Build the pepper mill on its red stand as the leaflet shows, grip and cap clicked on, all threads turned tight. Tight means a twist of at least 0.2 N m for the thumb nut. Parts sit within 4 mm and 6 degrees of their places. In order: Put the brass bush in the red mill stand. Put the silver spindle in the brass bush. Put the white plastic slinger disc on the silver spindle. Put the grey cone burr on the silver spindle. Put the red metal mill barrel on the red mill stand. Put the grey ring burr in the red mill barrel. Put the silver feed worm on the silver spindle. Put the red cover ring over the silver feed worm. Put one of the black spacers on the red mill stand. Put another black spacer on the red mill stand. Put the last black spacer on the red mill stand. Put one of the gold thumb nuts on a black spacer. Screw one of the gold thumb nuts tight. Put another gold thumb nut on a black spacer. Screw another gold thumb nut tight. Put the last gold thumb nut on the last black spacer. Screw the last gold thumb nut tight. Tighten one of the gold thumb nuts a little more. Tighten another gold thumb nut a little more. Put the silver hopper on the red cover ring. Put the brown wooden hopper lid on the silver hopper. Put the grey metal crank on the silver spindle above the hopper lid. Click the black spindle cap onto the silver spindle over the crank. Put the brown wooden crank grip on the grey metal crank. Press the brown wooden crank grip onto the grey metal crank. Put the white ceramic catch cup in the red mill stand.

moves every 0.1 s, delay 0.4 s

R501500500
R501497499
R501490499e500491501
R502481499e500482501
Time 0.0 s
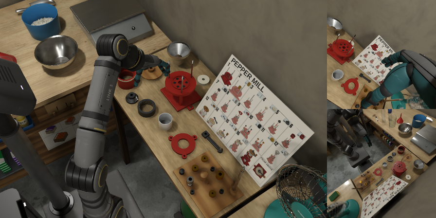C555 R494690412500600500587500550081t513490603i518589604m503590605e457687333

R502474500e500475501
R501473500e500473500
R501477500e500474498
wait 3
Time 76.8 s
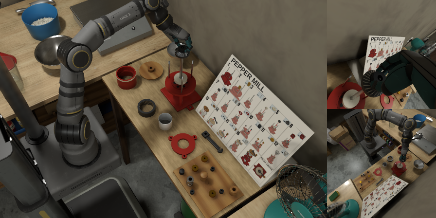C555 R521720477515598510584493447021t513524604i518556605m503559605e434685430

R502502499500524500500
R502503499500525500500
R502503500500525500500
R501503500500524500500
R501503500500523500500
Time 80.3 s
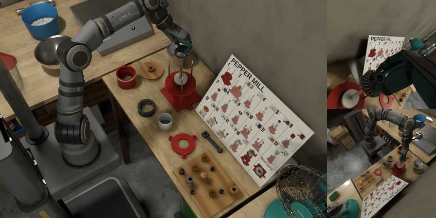C555 R521720477514599509585492447021t514523604i518556605m503559604e434685431

R501501499500521500500
R501502500500524500500
R501502500500524500500
R502503500500524500500
R502503500500524500500
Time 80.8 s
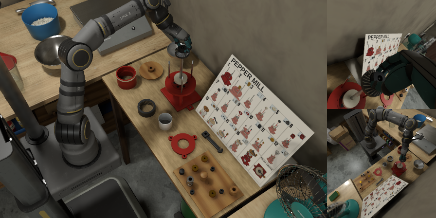C555 R521720477516598509579493438021t514523604i518556605m503559605e434686432

R501503499500523500500
R501503499500517501500
hold
hold
hold
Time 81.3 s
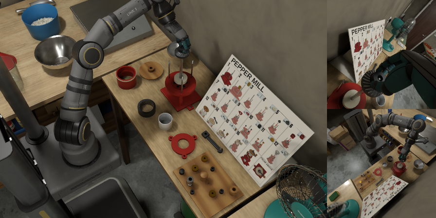C555 R522720476518598504556493418021t513523604i518556605m503559605e441695442

R501503500
hold
R502501501499500500500
R503498501498500501500
R503496501
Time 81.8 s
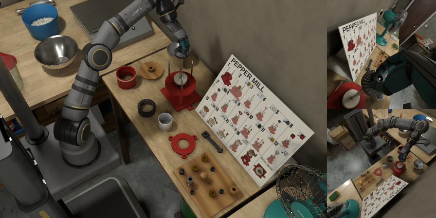C555 R521720476518598502543494410021t513523604i518556605m503559605e447700445

hold
R501497499499496500500
R500500499500488500500
R499501499500481500500
R498502499500477500500t502524491
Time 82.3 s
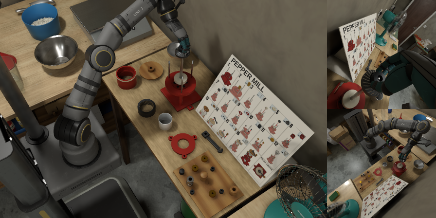C555 R522720477517599500543493410021t513523604i518556605m503559605e449702445

R499502498500476500500
R499503499500476500500
R500503499500475500500
R500503499500475500500
R500503499500479500500
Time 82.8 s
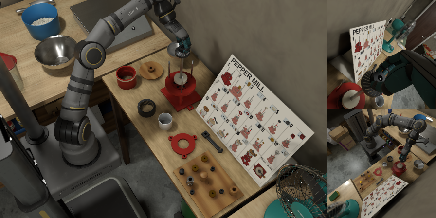C555 R522720477517599503560492421021t513523604i518556605m503559605e442696442

hold
hold
hold
hold
hold
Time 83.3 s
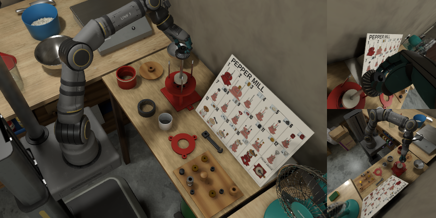C555 R522721477515599508583492444021t512523604i518555605m503559605e434686433

R500503498504500498500
R500508498508500495500
R499512497512500493500
R499512497512500492500
R499509497509500494500
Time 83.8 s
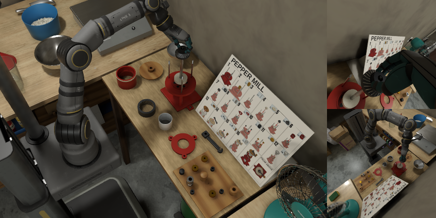C555 R521721477515599509584492447021t512523604i518555605m503559605e434685431

hold
R500502499
R500501499501500500500
R501500500
hold
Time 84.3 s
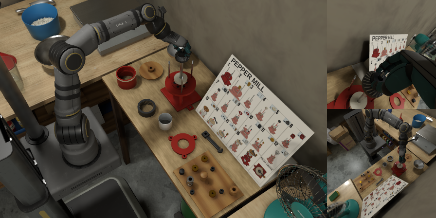C555 R521725476523595522584492446022t512523604i518555605m503560605e430682425

R501504500t505524491i499482493
R501513499
R501525499
R501535499
R500541499501501500500
R500543499
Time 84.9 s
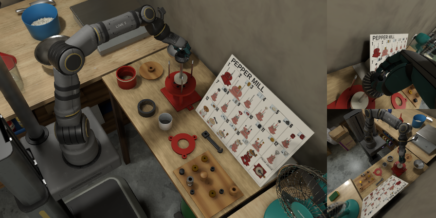C555 R521726477524594523584493446022t512523604i518555605m503560605e430681424

R500543500
R501542500
R501538500500501500500
R500531499
R500521499
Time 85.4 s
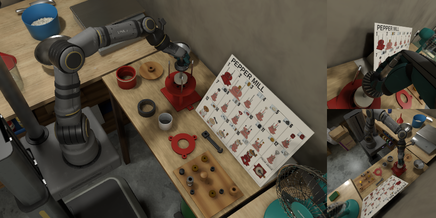C555 R521740477524594523583493445022t513523604i518555605m503559604e429682427

hold
hold
R500501499
hold
hold
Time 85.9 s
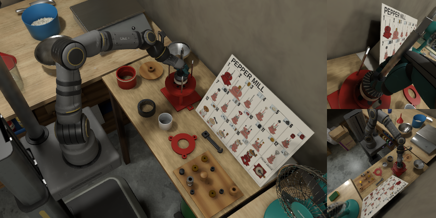C555 R521755477524594523583493444022t514523604i518555605m503559604e429686433

R501501499t501513496i499490497m500497499
Rt499500500i500499500m500499500
Rt500499500i500501500m500501500
Rt500499500i500501500m500502500
Rt500499500i500502500m500503501
Rt500498500i500502500m500503501
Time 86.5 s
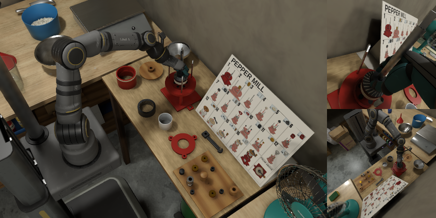C555 R521756477524594523583493444022t514523604i518556605m503559604e429686433

Rt499491500i500508500m500507501
Rt499491500m500505500
Rt499494500m500502500
hold
hold
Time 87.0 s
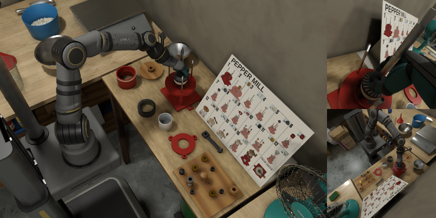C555 R521756477524594523583493444027t514520604i518559605m503562605e429686433

hold
R501495500
R501486500t500501500
R501473499
R500461499
